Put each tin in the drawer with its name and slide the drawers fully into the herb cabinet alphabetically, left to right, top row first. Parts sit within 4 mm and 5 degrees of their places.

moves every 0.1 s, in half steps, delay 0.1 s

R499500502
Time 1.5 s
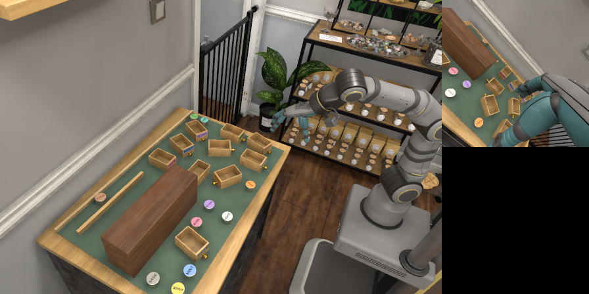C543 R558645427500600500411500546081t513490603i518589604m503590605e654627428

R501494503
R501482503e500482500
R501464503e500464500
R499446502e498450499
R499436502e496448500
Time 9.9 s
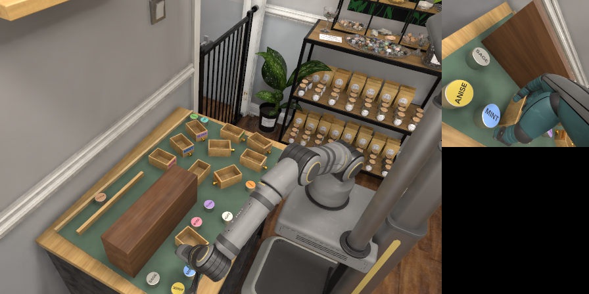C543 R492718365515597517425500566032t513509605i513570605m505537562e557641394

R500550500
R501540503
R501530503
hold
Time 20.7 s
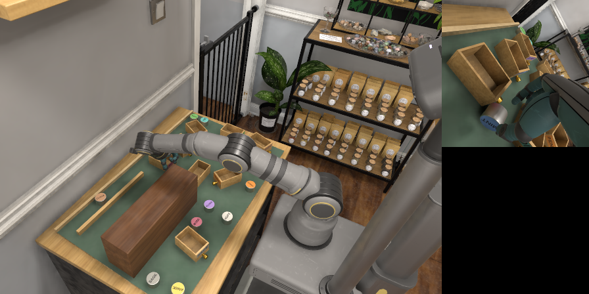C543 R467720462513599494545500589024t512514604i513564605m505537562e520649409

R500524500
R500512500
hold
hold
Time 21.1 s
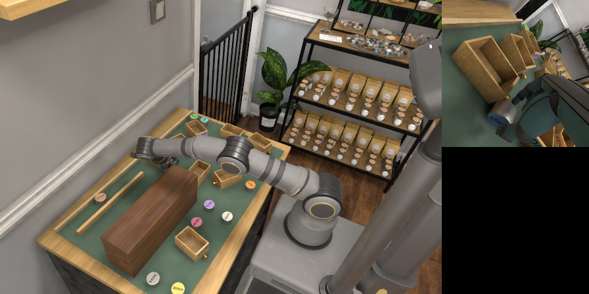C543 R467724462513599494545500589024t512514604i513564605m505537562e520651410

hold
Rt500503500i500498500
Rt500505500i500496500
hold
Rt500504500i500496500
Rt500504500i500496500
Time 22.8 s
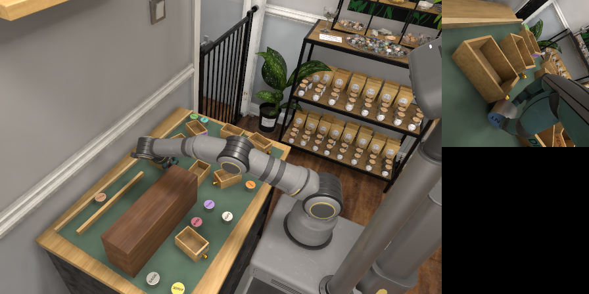C543 R468724462512599494545500589011t512523604i512556605m506537558e520651410

R507484490488506507500
R502486489480510513500m500500498
R498492489473514516500
R495498490468516520500
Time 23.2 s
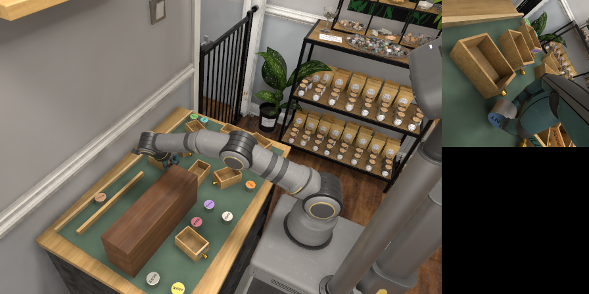C543 R468722460506598484549512586011t512523604i512556605m506537555e522646411

R492502487464516522500m500500498
R490502486465516525500
R490502486465516525500
R489502488465516525500
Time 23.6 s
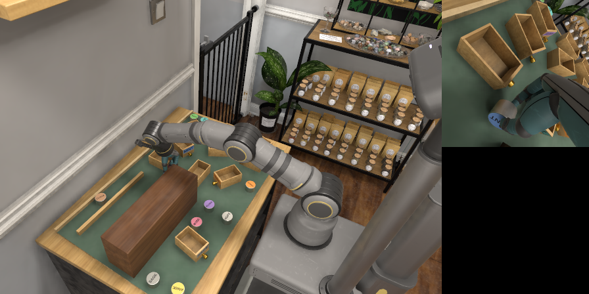C543 R466722456490593464554536576011t512523604i512556605m506537553e525644417

R490504489465516525500
R492504487467516526500
R490504486468516527500
R490504486467514529500
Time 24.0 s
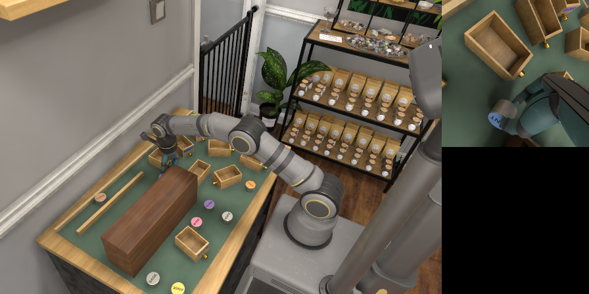C543 R464723454474582450553556564011t512523604i512556605m506537553e527643421

R488504485467514529500
R488506485467514529500
R488506485470514528500
R488508490474514526500
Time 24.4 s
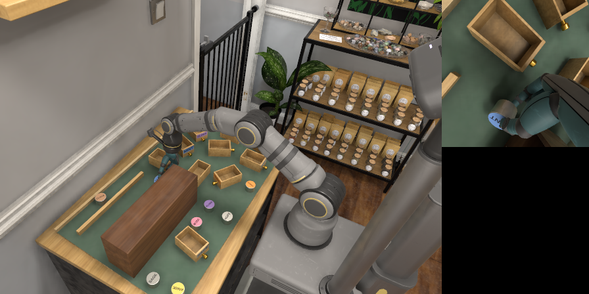C543 R460723450454563437546577544011t512523604i512556605m506537553e533641428

R489510491478512524500
R492512495485508516500
R495510497489504510500
R498506499495502504500
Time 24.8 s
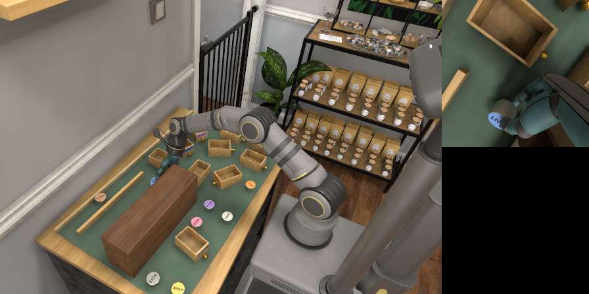C543 R459724449445551434539586534011t512523604i512556605m506537553e535641431

hold
hold
hold
R500504500
R500508500
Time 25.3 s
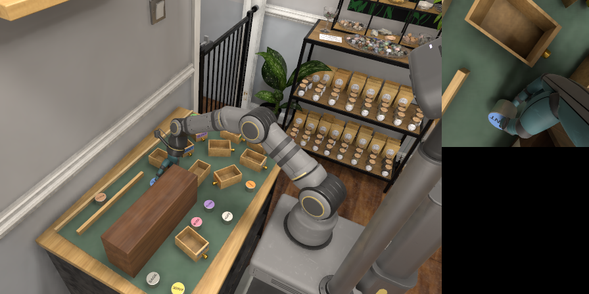C543 R458725449444550434538586532011t512523604i512556605m506537553e535642432

hold
R502504501
hold
hold
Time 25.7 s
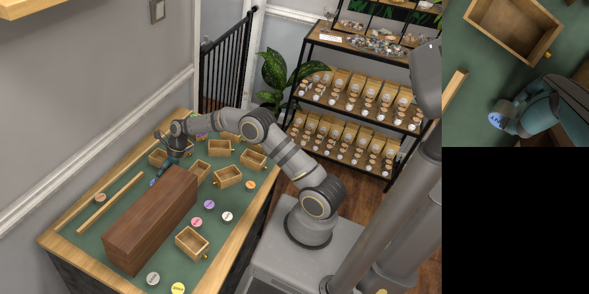C543 R458726449444550434538586532011t512523604i512556605m506537553e535642432

hold
Rt500512497i502488497m500501500
Rt500504499i501496499
Rt500499500i500501500m500499500
Rt500499500i500501500m500499500
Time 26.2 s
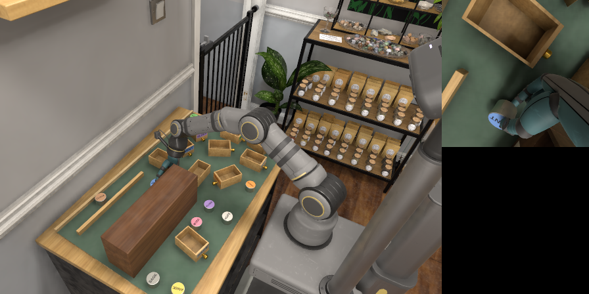C543 R459726449444550434538586532013t512522604i513557605m506537553e535642432

Rt501498500i500502500
Rt500498500i500502500
hold
hold
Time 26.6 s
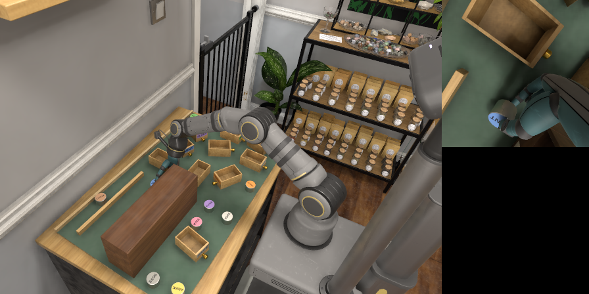C543 R459726449444550434538586532015t512520604i512560605m506537553e535642432

Rt500499500
R502498501
R502498504
R507498507
R511500509
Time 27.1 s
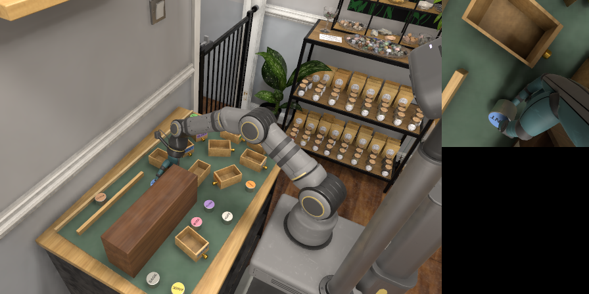C543 R459726449444550434538586533016t512519604i512560605m506537553e535642432

R512500510
R512498510
R511492509505496496500
R509486508510492492500t500499500m500500502
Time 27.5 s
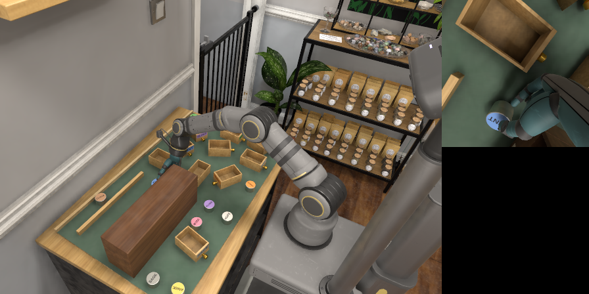C543 R461726451444550434538586533016t512519604i512560605m506537553e536642433

R507476507516486486500m500500505
R505470508520482484500
R501470506520482484500m500500505
R501478503516486486500m500500505
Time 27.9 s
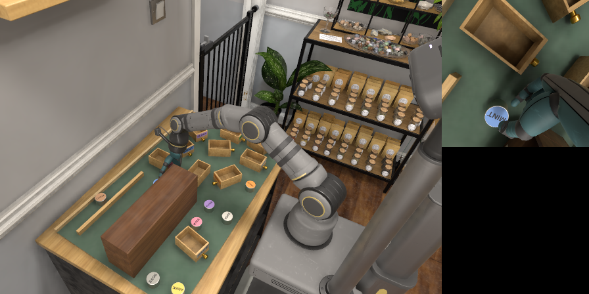C543 R462722452453560435542580544017t512519604i512560605m506536558e534640429

R502488501510492492500
hold
hold
hold
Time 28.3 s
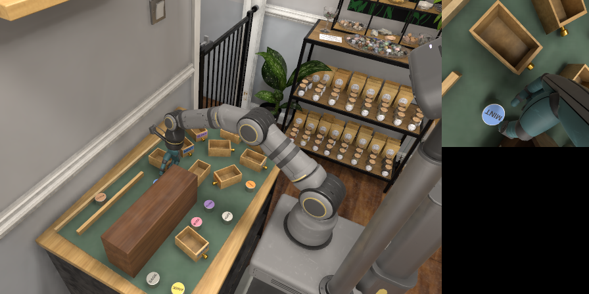C543 R463721452460566436543575550017t512519604i512560605m506536562e533640428

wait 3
R500500500
hold
hold
R499498497504498498500t500494500i500506500
R498496496509498494500t500490500i500510500
R494494494519494489500
R493492493526492486500
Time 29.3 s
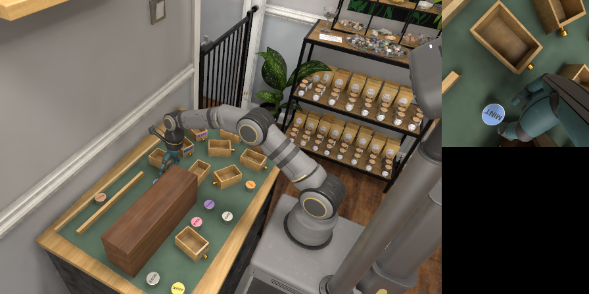C543 R462721452461568437543573552023t512515604i512565605m506536562e533639427

R490490489534490481500
R489488488536490481500
R489486488539490480500
R488488490539490480500
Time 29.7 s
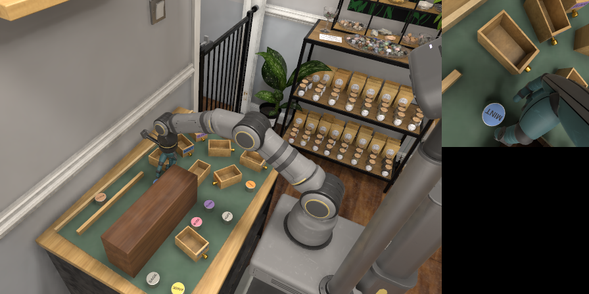C543 R461719451473583451547556568032t512509604i512570605m506536562e528639418

R489490488539490480500
R487492487539490480500
R487492487541490481500
R489492488541490481500
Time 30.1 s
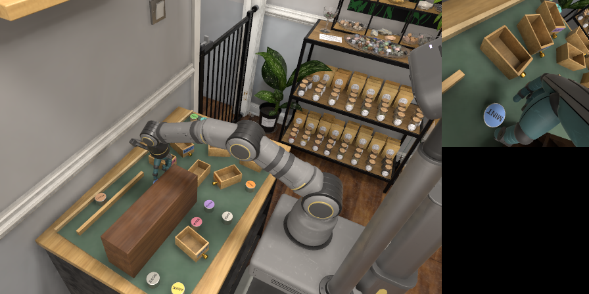C543 R459718449486595471548532581032t512509604i512570605m506536562e524641409

R490492486540490483500
R492496487536492485500
R492508490528494490500
R494522494522496492500
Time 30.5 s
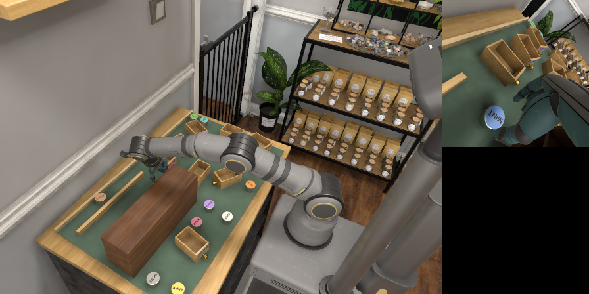C543 R458717448496599490546510588032t512509604i512570605m506536562e521644403

R497538498
R500548500
R502546501
R502538501
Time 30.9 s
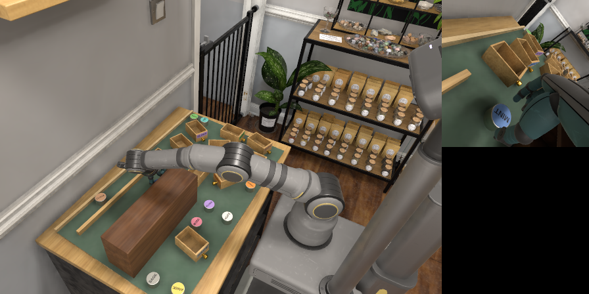C543 R457723447500600500544500590032t512509604i512570605m506536562e519649400

R502522501
hold
hold
hold
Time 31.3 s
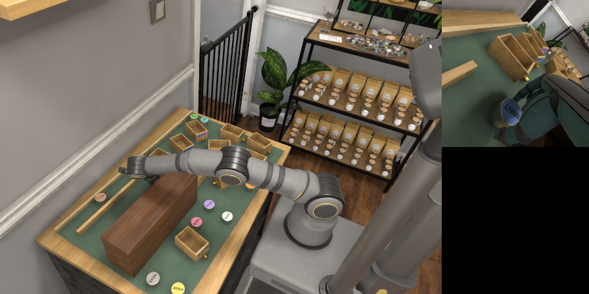C543 R457728447500600500544500590032t512509604i512570605m506536562e518652400

hold
hold
R499498502
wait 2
R502498501
hold
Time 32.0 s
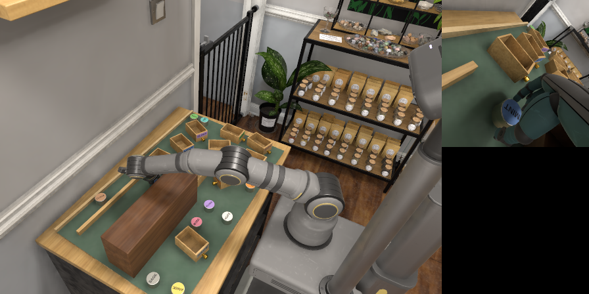C543 R457728447500600500545500590032t512509604i512570605m506536562e518652401

hold
hold
Rt500506500i500494500
hold
hold
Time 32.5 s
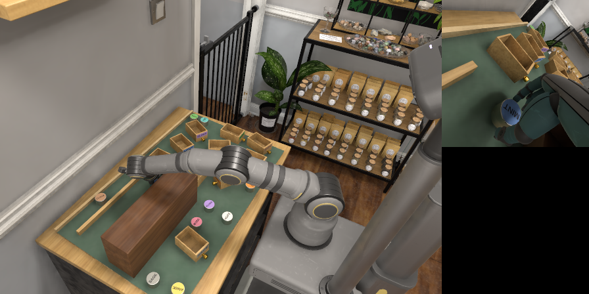C543 R457728447500600500544500590026t512512604i512566605m506536562e518652401

Rt500504500i500495500
Rt500504500i500495500
Ri500495500
Rt501502500i501497500
Rt501509499i501492499m500500499
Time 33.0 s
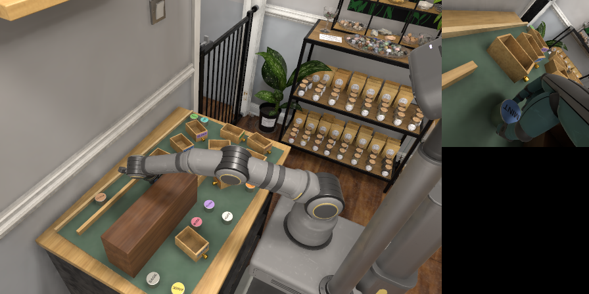C543 R457728447500600500544500590022t512515605i513562605m506536562e518652401

Rt502515497i502486497m500500497
Rt502516496i502485496
R501494503t501518496i502483496m500500497
R501484503500498500500t501517496m500500497
R500470512500494500500
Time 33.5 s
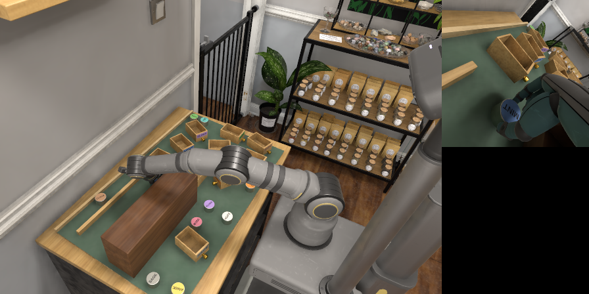C543 R457727447500600500544500590019t513517604i513561605m506536558e518651401

R499458523500486500500m500500497
R500452540500476500500
R499452557500466500500
R497456567500460500500m500500498
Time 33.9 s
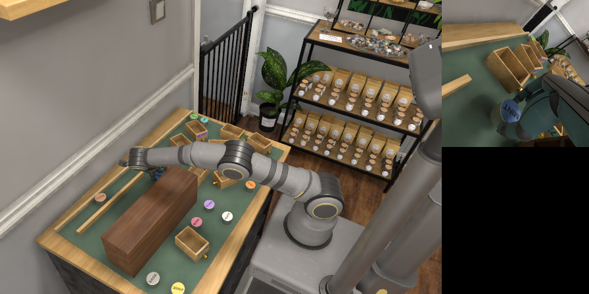C543 R457719453500600500533500594019t513517604i513561605m506536555e520645402

R495460573500456500500
R496468576500454500500
R497476574500452500500
R498486573502454501500m500501499
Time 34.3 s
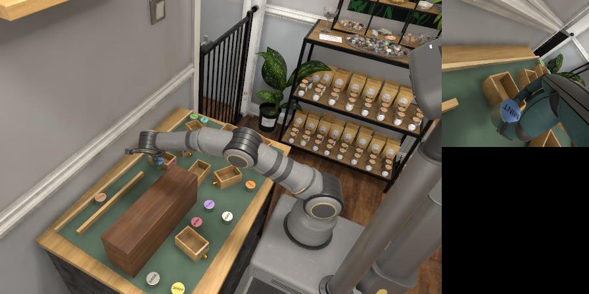C543 R456714466500600500506500600019t513517604i513561605m506536554e524640407

R497494572502456501500
R499500561502462501500
R497500548500472500500
R499500531500482500500
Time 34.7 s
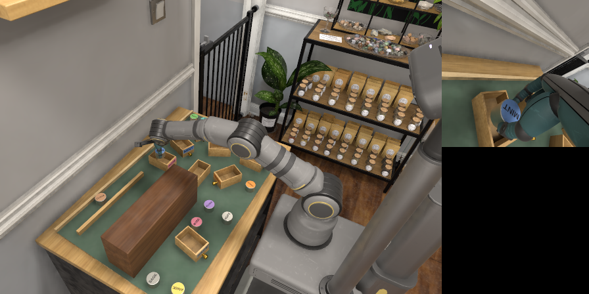C543 R456713476500600500484500599020t513517604i513561605m506537553e526639412

hold
hold
hold
hold
B499496500
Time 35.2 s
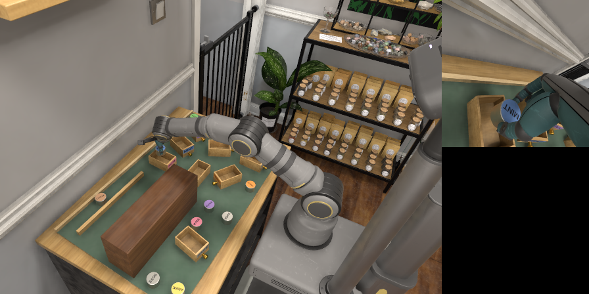C543 R456713479500600500479500598020t513517604i513561605m506537553e527639415

B497484500
B494468500
B492454500
B491448501
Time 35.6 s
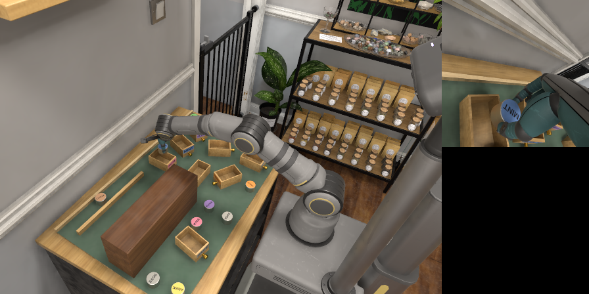C543 R459713483501600501479499598020t513517604i513561605m506537553e531639420

B491450501
B492459500
B495474500
hold
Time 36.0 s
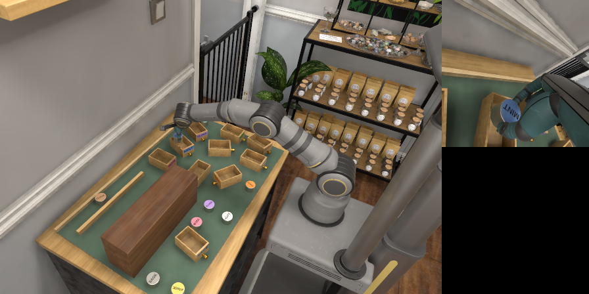C543 R472713500500600500479500598020t513517604i513561605m506537553e543639436

hold
hold
hold
hold
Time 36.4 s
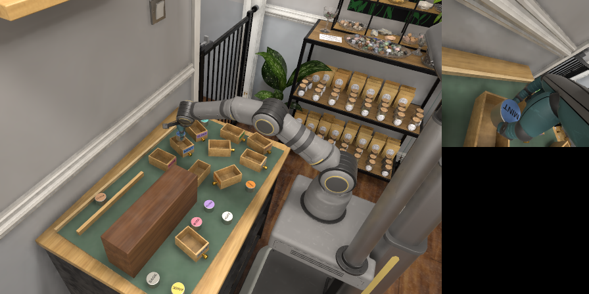C543 R473713501500600500479500598020t513517604i513561605m506537553e544639438

hold
hold
R501520503
R501540503
R501560503
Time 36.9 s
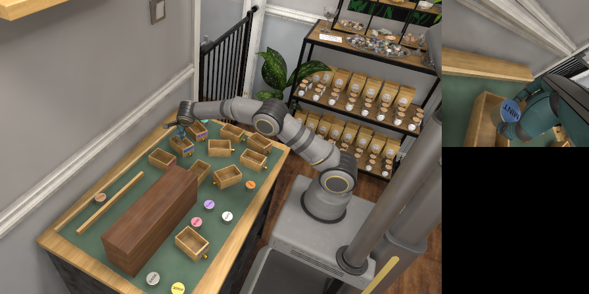C543 R473715502500600500479500598020t513517604i513561605m506537553e544640438

R501562503
R502552501
R500538500
R500520500
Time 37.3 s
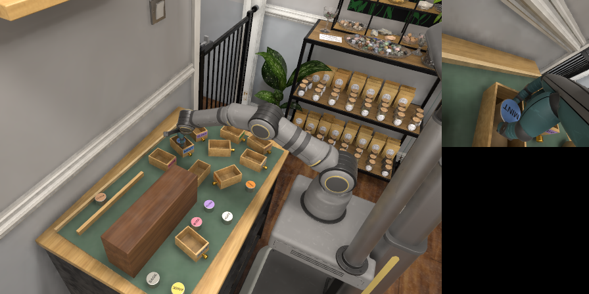C543 R473725502500600500479500598020t513517604i513561605m506537553e541645439

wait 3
Rt501509499i501491499
Rt499500500i500499500
Rt500499500i500501500
Rt500498500i500502500
Rt500498500i500502500
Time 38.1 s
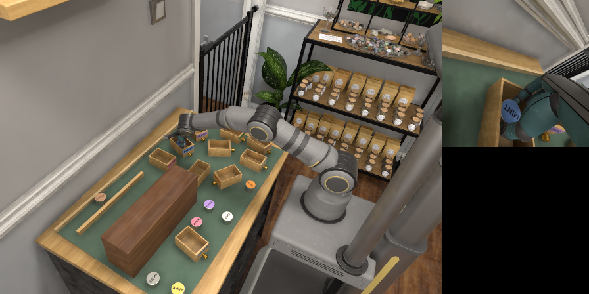C543 R473727502500600500479500598023t512515604i513563606m506537553e541646439

Rt500498500i500502500
Rt500497500i500503500
Rm500499503
Rm500500505
Rm500500505
R500494500m500500505
R502482501m500500505
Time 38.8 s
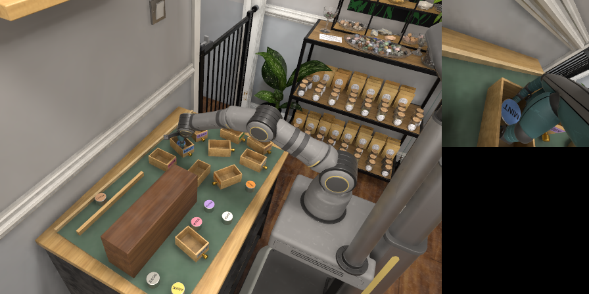C543 R473727502500600500479500598028t512511605i513566606m506537558e541646439

R504468493
R511454479499498502500
R520448454
R532450425500496500500
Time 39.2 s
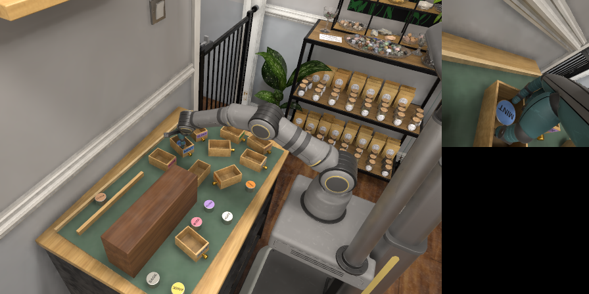C543 R474721500500600500478500598028t512511605i513567606m506537562e543639436

R542456401498496499500
R547462387498496499500
R553466382498496499500
R552468379501494498500
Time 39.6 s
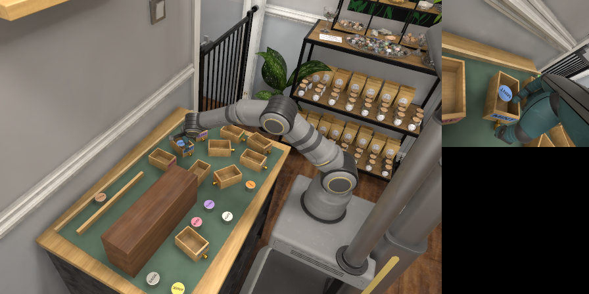C543 R480714485499600500476500597028t512511605i513567606m506537562e548628427

R553468377
R552468379498494499500
R552470379
R551474381498496499500
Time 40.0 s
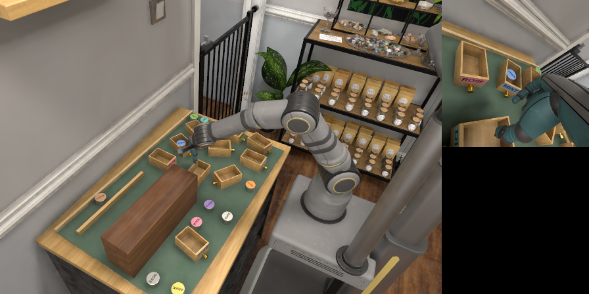C543 R490708462499600500473500596028t512511605i513567606m506537562e562615414

R552488383499496497500
R550510387499494497500
R546532392
R544550400500496500500
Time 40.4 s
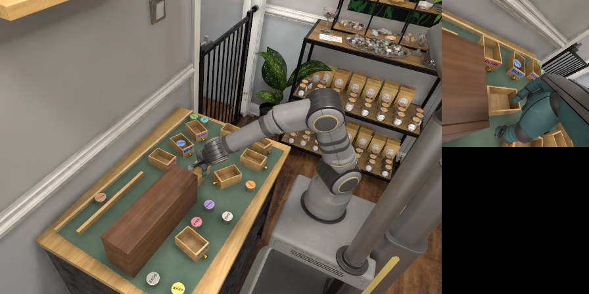C543 R498707441500600500470500595028t512511605i513567606m506537562e570611409

R535560416500496500500
R527564439
R517564463
R509560482
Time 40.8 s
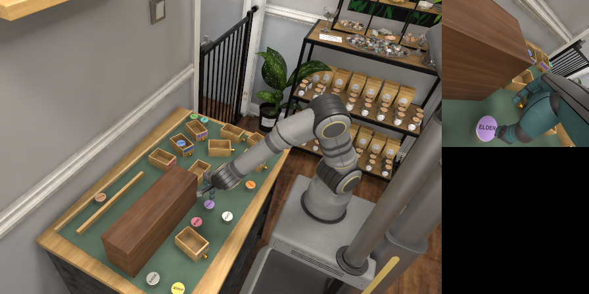C543 R504717427500600500468500595028t512511605i513567606m506537562e568613403

R503552495
R500542500
R499530502e479514496
R499516502
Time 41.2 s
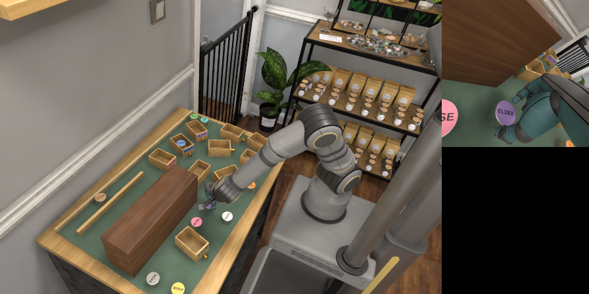C543 R505725425500600500468500595028t512511605i513567606m506537562e564616401

hold
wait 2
Rt500505500i500495500
hold
Rt500505500i500494500
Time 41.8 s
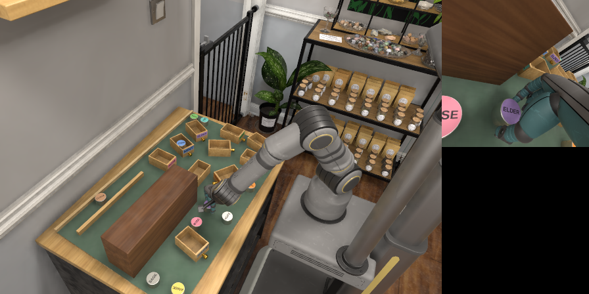C543 R505728425500600500468500595025t512513605i513565606m506537562e562617401

Rt500505500i500494500
Rt501504499i501495499
Rt501510498i501490497m500500498
Rt501516497i502484496m500500497
Rt501517496
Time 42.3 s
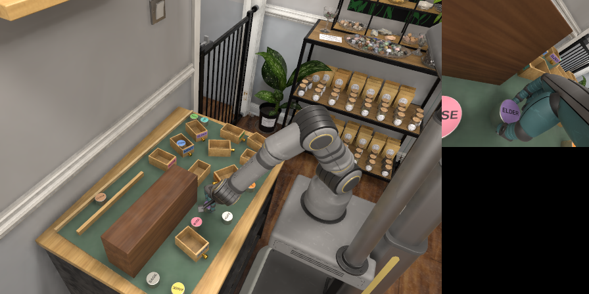C543 R505728425500600500468500595021t513515604i513561605m506537562e562617401

R501494503i502484496m500500497
R500484504t501517496m500500497
R498470518500496500500
R494456539500492500500m500500497
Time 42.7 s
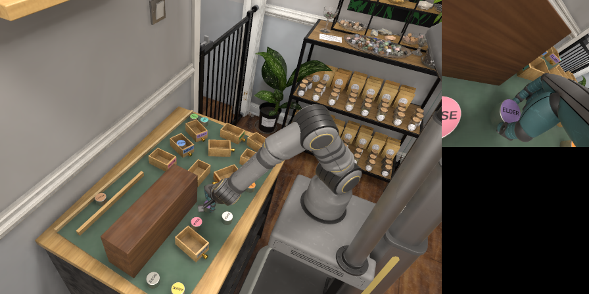C543 R505726426500600500468500595020t513516604i513561605m506537557e564616402

R487450568500486500500
R483450596500480500500
R479454617500476500500m500500498
R478460626500474500500
